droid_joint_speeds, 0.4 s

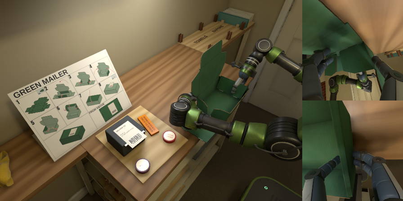R joints 0 10 95 49 -96 97, 544 -113 33, 10 16 -98, 2 -99 -15, 25, tips 0 -35 145, 12 6 144, -12 7 144. L joints 13 24 60 74 -80 139, 602 139 42, -23 -76 -60, 85 -46 26, 98, tips 0 57 145, 12 -61 147, -12 -55 147. Torso joints 662. Base. Camera 318 808 720, 49 -54 -68, -74 -68 1

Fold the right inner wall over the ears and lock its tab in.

[0.13, -0.01, -0.08, 0.28, 0.00, -0.11, 0.92, 0.000, 0.000, 0.000, 0.000, 0.004, 0.002, 0.000, -0.001, 0.003, 0.00, 0.00, 0.00, 0.00, 0.00, 0.00, 0.23, 0.000, 0.000, 0.000, 0.000, 0.000, 0.000, 0.000, 0.000, 0.000, 0.000, 0.000, 0.000, 0.000]
